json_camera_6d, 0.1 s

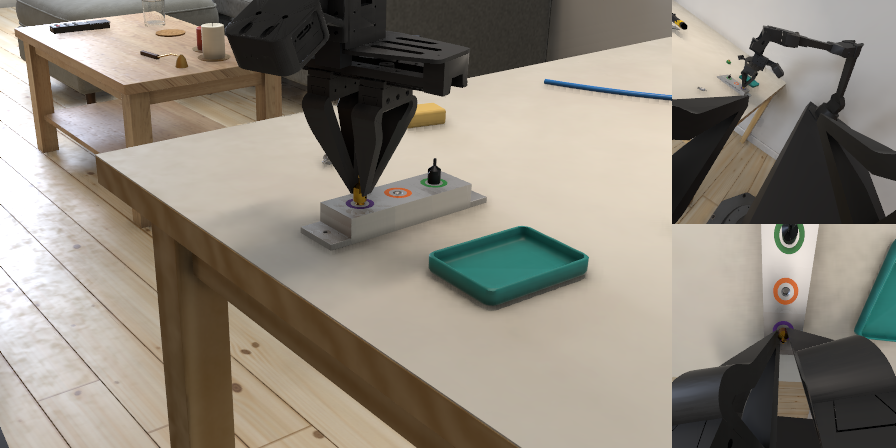R 16 -32 656, 0 92 40, 81 24 -53, 8. L -329 -265 722, 76 37 -53, -58 4 -81, 66. Camera 275, 0 -92 -40
{"right": {"position": [0.016, -0.032, 0.656], "rotation": [0.582, -0.325, 0.745, 0.813, 0.237, -0.532], "gripper": 0.008}, "left": {"position": [-0.329, -0.265, 0.722], "rotation": [0.278, -0.928, -0.249, -0.585, 0.042, -0.810], "gripper": 0.066}}

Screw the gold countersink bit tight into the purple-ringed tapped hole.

{"right": {"position": [0.016, -0.033, 0.656], "rotation": [0.838, -0.217, 0.500, 0.545, 0.339, -0.766], "gripper": 0.000}, "left": {"position": [-0.328, -0.265, 0.722], "rotation": [0.277, -0.928, -0.248, -0.584, 0.042, -0.811], "gripper": 0.066}}
